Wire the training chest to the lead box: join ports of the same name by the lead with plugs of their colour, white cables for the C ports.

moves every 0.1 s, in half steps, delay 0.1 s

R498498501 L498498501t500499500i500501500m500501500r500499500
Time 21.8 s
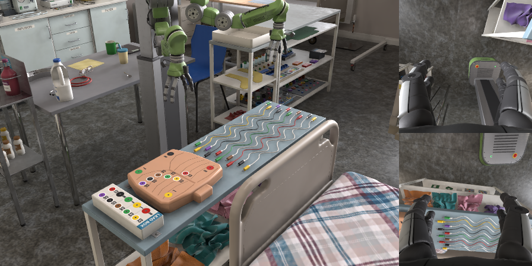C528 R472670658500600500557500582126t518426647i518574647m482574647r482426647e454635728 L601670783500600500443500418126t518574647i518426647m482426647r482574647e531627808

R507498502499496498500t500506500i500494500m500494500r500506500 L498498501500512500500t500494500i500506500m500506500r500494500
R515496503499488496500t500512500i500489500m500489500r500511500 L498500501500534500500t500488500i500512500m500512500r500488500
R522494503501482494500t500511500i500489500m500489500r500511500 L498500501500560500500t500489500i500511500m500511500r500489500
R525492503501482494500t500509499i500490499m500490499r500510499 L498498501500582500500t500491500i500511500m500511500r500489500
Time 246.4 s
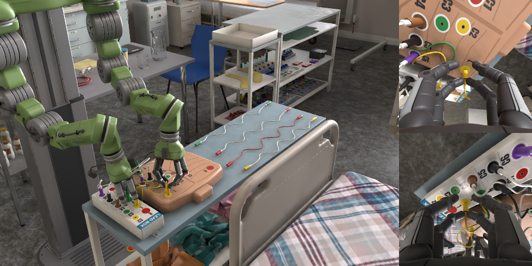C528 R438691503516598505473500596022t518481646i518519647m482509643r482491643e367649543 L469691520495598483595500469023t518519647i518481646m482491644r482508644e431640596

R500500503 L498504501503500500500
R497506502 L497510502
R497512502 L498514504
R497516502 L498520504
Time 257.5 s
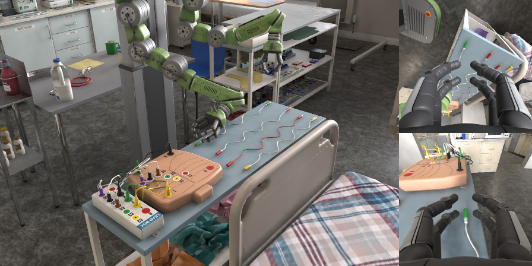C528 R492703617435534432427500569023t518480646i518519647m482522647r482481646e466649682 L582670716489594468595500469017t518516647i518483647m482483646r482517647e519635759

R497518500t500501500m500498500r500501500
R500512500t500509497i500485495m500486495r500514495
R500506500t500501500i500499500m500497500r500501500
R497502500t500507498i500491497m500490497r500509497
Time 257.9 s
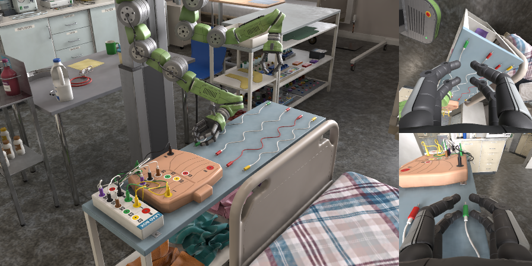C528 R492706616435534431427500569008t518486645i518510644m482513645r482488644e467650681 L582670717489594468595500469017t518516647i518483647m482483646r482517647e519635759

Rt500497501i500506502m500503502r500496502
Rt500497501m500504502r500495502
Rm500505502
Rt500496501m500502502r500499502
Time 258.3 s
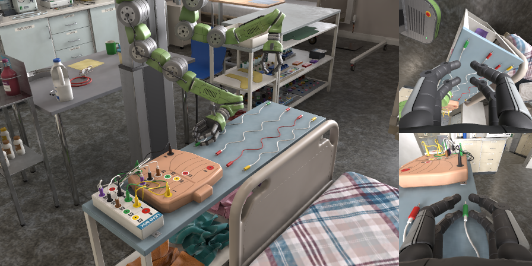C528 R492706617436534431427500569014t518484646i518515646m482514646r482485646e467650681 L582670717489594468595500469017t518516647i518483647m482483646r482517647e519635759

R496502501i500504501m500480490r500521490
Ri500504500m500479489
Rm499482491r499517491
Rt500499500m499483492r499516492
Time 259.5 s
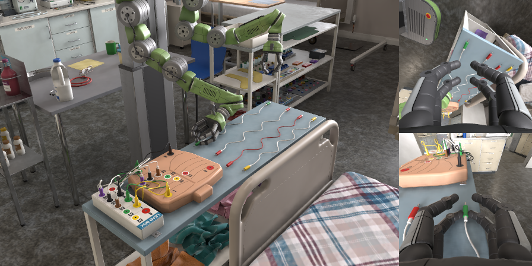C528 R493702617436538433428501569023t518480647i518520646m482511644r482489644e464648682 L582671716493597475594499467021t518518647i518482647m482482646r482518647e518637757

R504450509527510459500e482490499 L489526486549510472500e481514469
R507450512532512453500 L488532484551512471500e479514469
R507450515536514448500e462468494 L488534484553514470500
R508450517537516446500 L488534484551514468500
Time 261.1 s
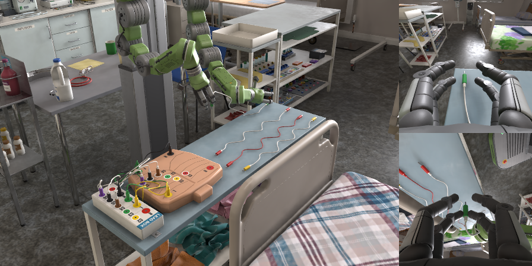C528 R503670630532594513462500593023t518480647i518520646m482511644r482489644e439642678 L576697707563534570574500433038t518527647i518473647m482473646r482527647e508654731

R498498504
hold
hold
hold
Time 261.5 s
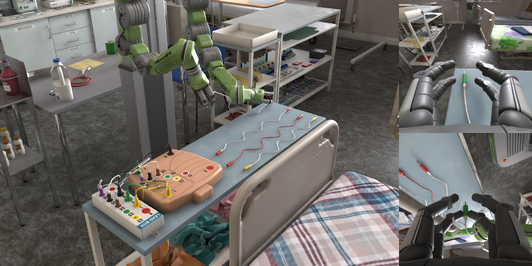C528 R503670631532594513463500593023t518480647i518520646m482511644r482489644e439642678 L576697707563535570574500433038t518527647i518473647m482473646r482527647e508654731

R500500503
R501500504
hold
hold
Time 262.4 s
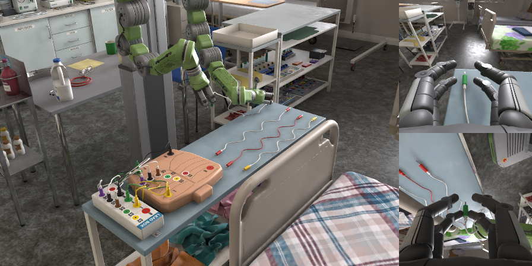C528 R503670631532594513463500593023t518480647i518520646m482511644r482489644e439642678 L577700709562534571575500434028t518522647i518478647m482477647r482523647e508654732

L503520510t500498501i500501501m500501501r500499501
L500516503t500489496i500516494m500516494r500484494
L498512501t500499500i500500501m500500501r500499500
L498508501t500502501i500497501m500497501
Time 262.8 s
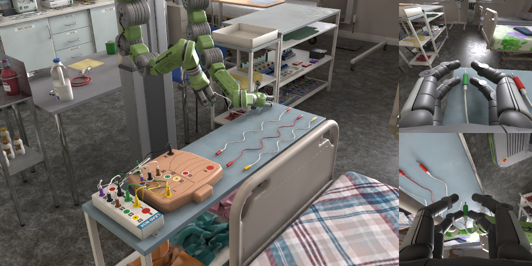C528 R503670631532594513463500593023t518480647i518520646m482511644r482489644e439642678 L579705711562534571576500435012t518514645i518486645m482486645r482513645e509655732

Lm500495503r500506503
Li500497501m500496502r500505502
Lm500496502
hold
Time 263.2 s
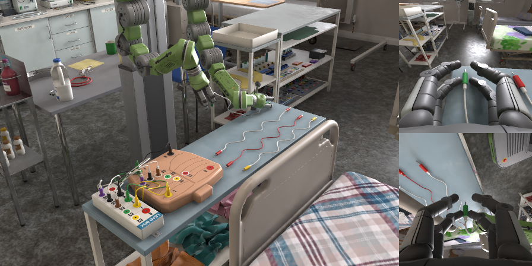C528 R503670631532594513463500593023t518480647i518520646m482511644r482489644e439642678 L579705711562533571575499434016t518516646i518484646m482486646r482515646e509655731

Lt500503500i500497500m500500501r500499500
Lm500520490r500479490
hold
Lm500517491
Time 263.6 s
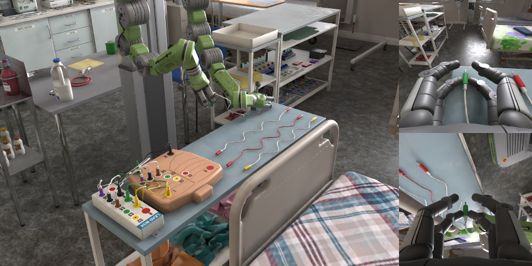C528 R503670631532594513463500593023t518480647i518520646m482511644r482489644e439642678 L579705711562534571575499434022t518519646i518481646m482489645r482511645e509655731

Lm499516492r500485493
Lm499516493
Lm499516493
Lm499516493
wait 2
R496498498 L498474501494498505500
R494498495 L497448500484496509500
R491498494 L495442496471492515500
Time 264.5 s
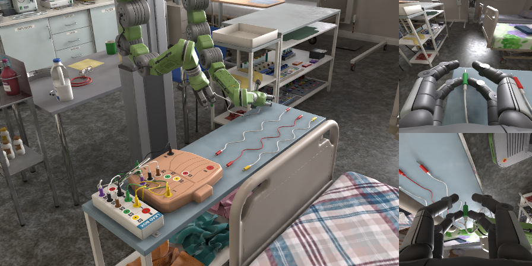C528 R502670630532594513463499593023t518480647i518520646m482511644r482489644e439642678 L579700710560540570576499435023t518519646i518481646m482489645r482511644e508654734

R490498493 L490450497457490523500
R490498493498500501500 L491450494449488529500
R490498493 L490450493446486531500
R491500492 L490450493444486532500
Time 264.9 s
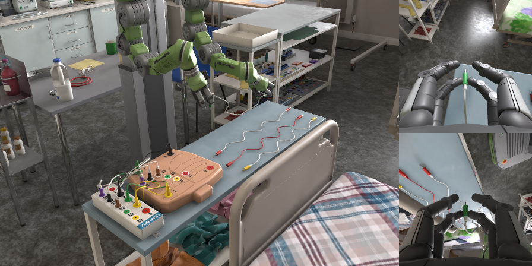C528 R500670628532594513462500593023t518480647i518520646m482511644r482489644e438641677 L576691709546569556581493442023t518519646i518481646m482489645r482511644e508651739

R491498492 L490452493444486532500
R491498494 L490454493444486532500
R491498494 L488456491444486532500
R492498496 L486456491443486534500
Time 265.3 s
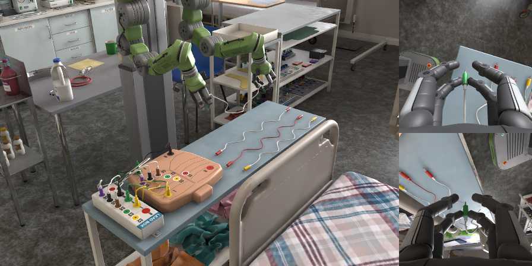C528 R498670626532594513462500593023t518480647i518520646m482511644r482489644e438641676 L573681705518597519589492456023t518519646i518481646m482489645r482511644e511641748

R494498495 L486458491444486532500
R494500495 L488464491447488530500e506484531
R495500496e500498497 L488468491452490526500e507500525
R495498496 L490474493461490522500e505504519
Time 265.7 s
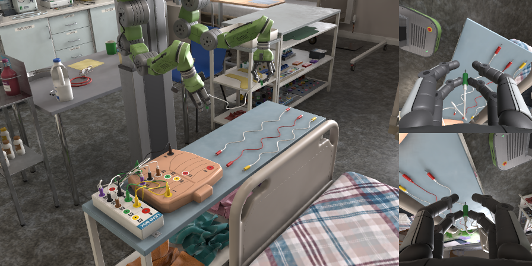C528 R497670625532594513463500593023t518480647i518520646m482511644r482489644e438641676 L570673702498599484594496465023t518519646i518481646m482489645r482511644e512637753

R495498496 L491480494472492516500e501502514
Re502508499 L493488498484496509500e502502506
hold
hold
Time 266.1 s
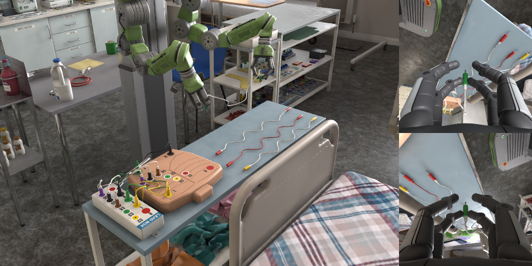C528 R497670624532594513463500593023t518480647i518520646m482511644r482489644e438641676 L568670701489594467595500470023t518519646i518481646m482489645r482511644e512638757

hold
hold
L498502501
hold
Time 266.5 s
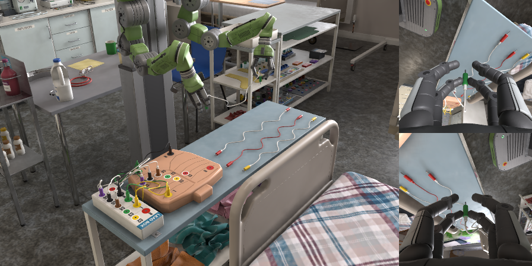C528 R497670624532594513463500593023t518480647i518520646m482511644r482489644e438641676 L568670701489594467595500469023t518519646i518481646m482489645r482511644e512638757

hold
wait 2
B500498500
B501494500
B501488500
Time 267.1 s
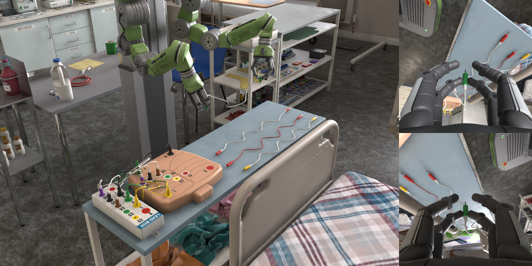C528 R497670624531594513463500593023t518480647i518520646m482511644r482489644e437641675 L568670701489594467595500469023t518519646i518481646m482489645r482511644e511638756

B502482500
L495498496 B502475500
B503469500
B504464500
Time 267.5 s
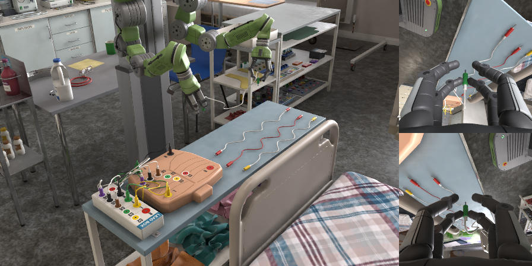C528 R491670617531594513462500593023t518480647i518520646m482511644r482489644e431641666 L563670694489594467595500469023t518519646i518481646m482489645r482511644e505638748

B504459500
B504454500
B505450500
B505446500
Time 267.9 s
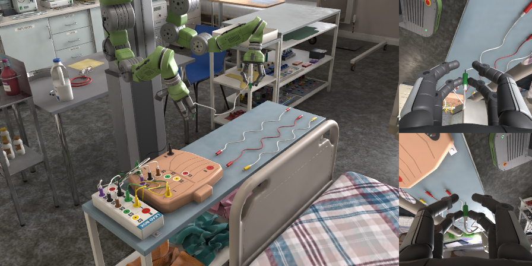C528 R480670602531594513463500593023t518480647i518520646m482511644r482489644e419641651 L551670678489594467595500469023t518519646i518481646m482489645r482511644e493638732

B505442500
B506439500
B507437500
B506436500
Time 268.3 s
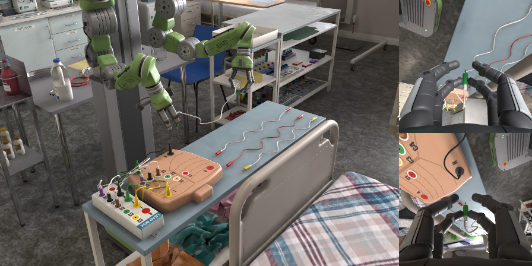C528 R464670581532594513462500593023t518480647i518520646m482511644r482489644e402641629 L535670658489594467595500469023t518519646i518481646m482489645r482511644e477638710

B506435500
B506434500
R497498502 B506434500
B506435499
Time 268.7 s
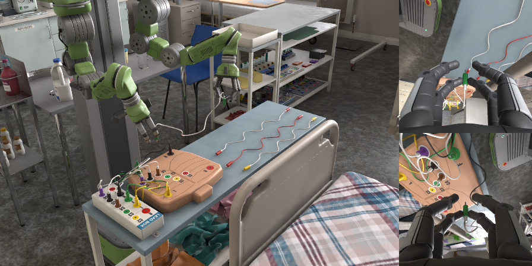C528 R446670558532594513462500593023t518480647i518520646m482511644r482489644e384641606 L517670634489594467595500469023t518519646i518481646m482489645r482511644e459638687

B507437499
B507438500
B506441501
B505444500
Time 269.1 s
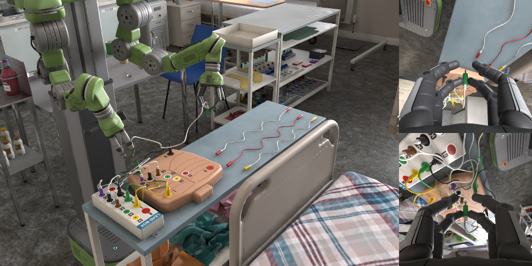C528 R429670535532594513463500593023t518480647i518520646m482511644r482489644e368641584 L500670611489594467595500469023t518519646i518481646m482489645r482511644e442638665

B505447500
B505452500
B504456500
B503461500
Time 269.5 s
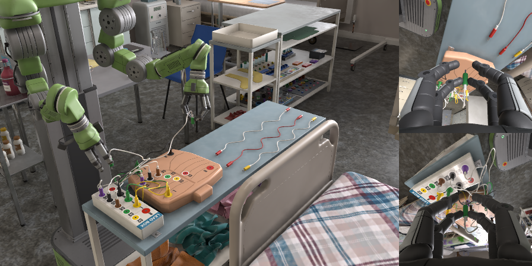C528 R416670519532594513463500593023t518480647i518520646m482511644r482489644e357641571 L488670595489594467595500469023t518519646i518481646m482489645r482511644e432638652

B503466500
B503473500
B502479500
B502484500
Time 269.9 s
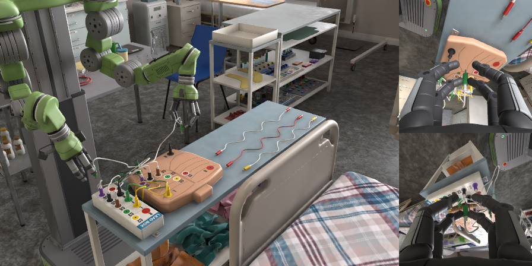C528 R406670506532594513463500593023t518480647i518520646m482511644r482489644e347641557 L478670582489594467595500469023t518519646i518481646m482489645r482511644e421638638

B501490500
hold
hold
hold
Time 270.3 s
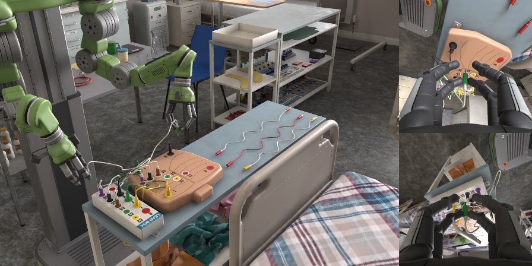C528 R404670503532594513463500593023t518480647i518520646m482511644r482489644e345641555 L476670579489594467595500469023t518519646i518481646m482489645r482511644e419638636

hold
hold
hold
R521502514 L478498474500506500500
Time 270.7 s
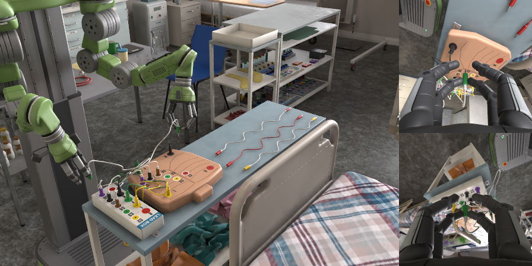C528 R404670504531594513463500593023t518480647i518520646m482511644r482489644e345641555 L476670580489594467595500469023t518519646i518481646m482489645r482511644e419638636

R547504525 L457500450500510500500
R565508513502500499500 L445500434500514500500
R576510490 L442500424500516500500
R573514464 L450504418500518500500
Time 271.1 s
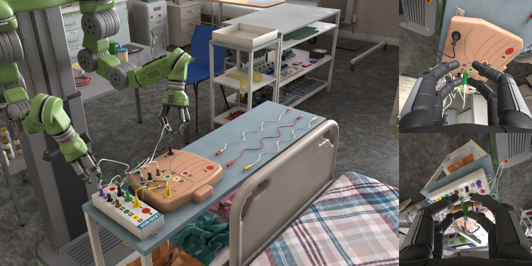C528 R413671506532594513463499593023t518480647i518520646m482511644r482489644e349642553 L468670571487594468593500463023t518519646i518481646m482489645r482511644e418639633

R566520447 L466508415500520500500
R551536451 L505520421500522500500
R536550465 L540536434500520500500
R521552481499500498500 L537552459500514500500
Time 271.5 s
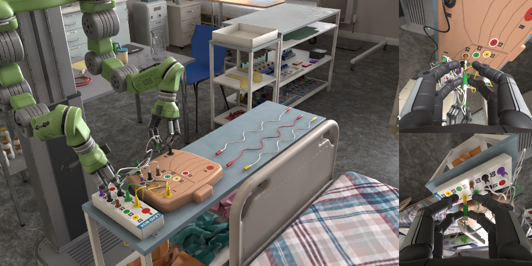C528 R429678496531594514462498593023t518480647i518520646m482511644r482489644e361643542 L463674550482594472585501448023t518519646i518481646m482489645r482511644e425638620

R506542495 L519562485499506498500
R497530502 L506552501
R495518504 L502532506
R497510502 L499520506
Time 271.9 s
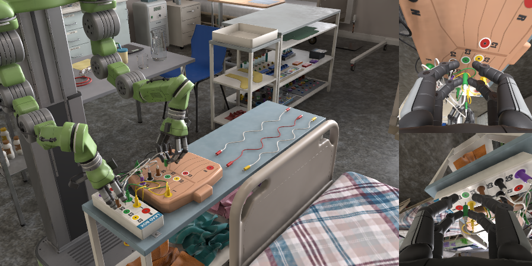C528 R431687494531594514462498593023t518480647i518520646m482511644r482489644e361645542 L467685546480594474583502444023t518519646i518481646m482489645r482511644e427642618

R500508500 L500514503
R500506500 L500510500
R500504500
L500500503
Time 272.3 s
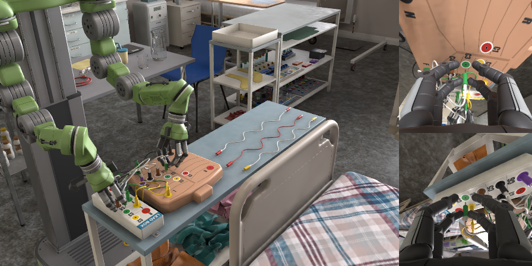C528 R431689494532594514462499593023t518480647i518520646m482511644r482489644e361646542 L467689546481594473583501444023t518519646i518481646m482489645r482511644e427644618

hold
hold
hold
hold
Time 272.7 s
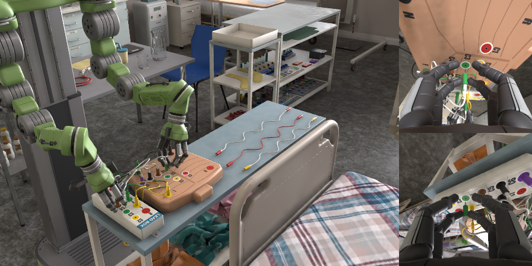C528 R431689494532594514462499593023t518480647i518520646m482511644r482489644e361646542 L467689546481594473583501444023t518519646i518481646m482489645r482511644e427644618

hold
hold
L500496503
hold
L498498501
